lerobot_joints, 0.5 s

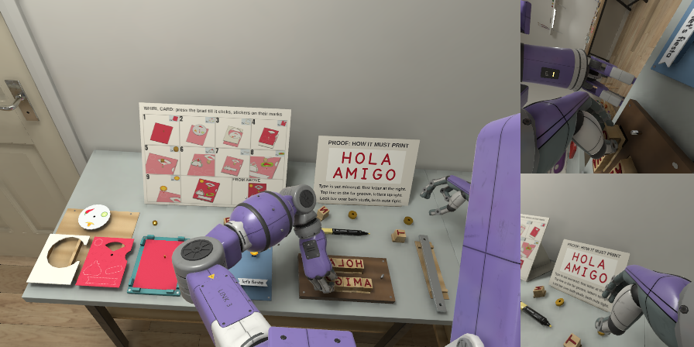R joints 114 57 -115 88 111 -15 14, 603 -210 132, 6 49 -87, 98 14 14, 36, tips 15 21 125, 24 72 125, 6 72 125, -10 41 66. L joints 84 36 -78 83 115 -91 -149, 406 73 54, 0 -54 -84, 100 -1 0, 21, tips 16 -28 124, 24 -65 125, 6 -64 125, -10 -43 56. Torso joints 457. Base. Camera -17 260 894, 67 -1 -74, 4 -100 5
{"right_j1.pos": 114.0, "right_j2.pos": 56.9, "right_j3.pos": -114.5, "right_j4.pos": 87.6, "right_j5.pos": 110.9, "right_j6.pos": -15.2, "right_j7.pos": 13.9, "right_grip.pos": 38, "right_thumb_x.pos": 15.3, "right_thumb_y.pos": 20.9, "right_thumb_z.pos": 124.6, "right_index_x.pos": 23.7, "right_index_y.pos": 72.4, "right_index_z.pos": 125.2, "right_middle_x.pos": 6.2, "right_middle_y.pos": 72.0, "right_middle_z.pos": 125.3, "right_ring_x.pos": -10.0, "right_ring_y.pos": 40.8, "right_ring_z.pos": 65.7, "left_j1.pos": 83.8, "left_j2.pos": 35.7, "left_j3.pos": -77.7, "left_j4.pos": 82.9, "left_j5.pos": 114.7, "left_j6.pos": -90.7, "left_j7.pos": -148.6, "left_grip.pos": 22, "left_thumb_x.pos": 15.8, "left_thumb_y.pos": -28.1, "left_thumb_z.pos": 124.1, "left_index_x.pos": 23.7, "left_index_y.pos": -64.8, "left_index_z.pos": 124.9, "left_middle_x.pos": 6.2, "left_middle_y.pos": -63.7, "left_middle_z.pos": 125.0, "left_ring_x.pos": -10.1, "left_ring_y.pos": -42.9, "left_ring_z.pos": 55.7, "t1.pos": 456.9, "forward.pos": 0.0, "left.pos": 0.0, "turn_left.pos": 0.0}

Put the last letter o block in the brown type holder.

{"right_j1.pos": 114.0, "right_j2.pos": 56.9, "right_j3.pos": -114.5, "right_j4.pos": 87.6, "right_j5.pos": 111.0, "right_j6.pos": -15.2, "right_j7.pos": 13.8, "right_grip.pos": 38, "right_thumb_x.pos": 15.4, "right_thumb_y.pos": 20.2, "right_thumb_z.pos": 124.6, "right_index_x.pos": 23.7, "right_index_y.pos": 72.4, "right_index_z.pos": 125.2, "right_middle_x.pos": 6.2, "right_middle_y.pos": 71.9, "right_middle_z.pos": 125.2, "right_ring_x.pos": -10.0, "right_ring_y.pos": 40.8, "right_ring_z.pos": 65.8, "left_j1.pos": 83.6, "left_j2.pos": 35.6, "left_j3.pos": -77.7, "left_j4.pos": 82.7, "left_j5.pos": 114.5, "left_j6.pos": -90.6, "left_j7.pos": -148.8, "left_grip.pos": 6, "left_thumb_x.pos": 16.8, "left_thumb_y.pos": -43.2, "left_thumb_z.pos": 120.1, "left_index_x.pos": 22.7, "left_index_y.pos": -58.8, "left_index_z.pos": 122.9, "left_middle_x.pos": 5.6, "left_middle_y.pos": -56.0, "left_middle_z.pos": 122.2, "left_ring_x.pos": -10.0, "left_ring_y.pos": -42.2, "left_ring_z.pos": 56.2, "t1.pos": 456.9, "forward.pos": 0.0, "left.pos": 0.1, "turn_left.pos": 0.0}
